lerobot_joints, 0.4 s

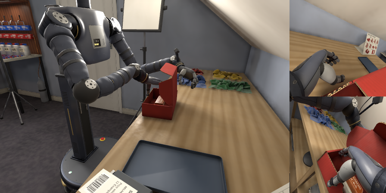R joints 44 24 -81 113 11 -56 49, 441 78 816, 19 18 -97, 70 67 26, 96, tips 16 -12 123, 15 103 124, 4 106 125, -13 107 122, -28 105 102. L joints 22 15 -9 91 62 -59 26, 606 87 900, -1 -87 -49, -100 1 0, 48, tips 16 -15 125, 21 -78 125, 4 -78 125, -13 -78 122, -28 -80 109. Torso joints 681. Base. Camera 683 -795 1177, -32 87 -39, 94 34 0
{"right_j1.pos": 44.5, "right_j2.pos": 24.5, "right_j3.pos": -80.8, "right_j4.pos": 112.7, "right_j5.pos": 11.0, "right_j6.pos": -56.1, "right_j7.pos": 49.0, "right_grip.pos": 100, "right_thumb_x.pos": 15.6, "right_thumb_y.pos": -11.7, "right_thumb_z.pos": 122.9, "right_index_x.pos": 15.5, "right_index_y.pos": 103.3, "right_index_z.pos": 124.2, "right_middle_x.pos": 3.7, "right_middle_y.pos": 106.1, "right_middle_z.pos": 125.3, "right_ring_x.pos": -12.7, "right_ring_y.pos": 107.1, "right_ring_z.pos": 122.0, "right_little_x.pos": -28.4, "right_little_y.pos": 104.5, "right_little_z.pos": 102.2, "left_j1.pos": 22.1, "left_j2.pos": 14.8, "left_j3.pos": -8.8, "left_j4.pos": 91.0, "left_j5.pos": 61.8, "left_j6.pos": -58.8, "left_j7.pos": 26.4, "left_grip.pos": 50, "left_thumb_x.pos": 15.6, "left_thumb_y.pos": -14.7, "left_thumb_z.pos": 124.6, "left_index_x.pos": 20.9, "left_index_y.pos": -77.7, "left_index_z.pos": 125.4, "left_middle_x.pos": 4.1, "left_middle_y.pos": -78.1, "left_middle_z.pos": 125.2, "left_ring_x.pos": -12.5, "left_ring_y.pos": -78.3, "left_ring_z.pos": 121.8, "left_little_x.pos": -27.5, "left_little_y.pos": -80.3, "left_little_z.pos": 109.1, "t1.pos": 681.4, "forward.pos": 0.0, "left.pos": 0.0, "turn_left.pos": 0.0}

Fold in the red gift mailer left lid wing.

{"right_j1.pos": 44.8, "right_j2.pos": 24.2, "right_j3.pos": -81.1, "right_j4.pos": 112.5, "right_j5.pos": 11.8, "right_j6.pos": -55.4, "right_j7.pos": 48.4, "right_grip.pos": 100, "right_thumb_x.pos": 14.9, "right_thumb_y.pos": -9.5, "right_thumb_z.pos": 123.5, "right_index_x.pos": 22.4, "right_index_y.pos": 106.8, "right_index_z.pos": 123.4, "right_middle_x.pos": 4.2, "right_middle_y.pos": 106.3, "right_middle_z.pos": 125.3, "right_ring_x.pos": -12.7, "right_ring_y.pos": 107.2, "right_ring_z.pos": 121.9, "right_little_x.pos": -28.3, "right_little_y.pos": 104.7, "right_little_z.pos": 102.2, "left_j1.pos": 15.8, "left_j2.pos": 18.4, "left_j3.pos": -5.9, "left_j4.pos": 98.1, "left_j5.pos": 64.0, "left_j6.pos": -59.6, "left_j7.pos": 26.7, "left_grip.pos": 50, "left_thumb_x.pos": 15.3, "left_thumb_y.pos": -15.4, "left_thumb_z.pos": 123.9, "left_index_x.pos": 20.9, "left_index_y.pos": -78.2, "left_index_z.pos": 125.4, "left_middle_x.pos": 4.1, "left_middle_y.pos": -78.2, "left_middle_z.pos": 125.1, "left_ring_x.pos": -12.5, "left_ring_y.pos": -78.1, "left_ring_z.pos": 121.8, "left_little_x.pos": -27.6, "left_little_y.pos": -80.2, "left_little_z.pos": 109.1, "t1.pos": 681.3, "forward.pos": 0.1, "left.pos": 0.0, "turn_left.pos": 0.0}
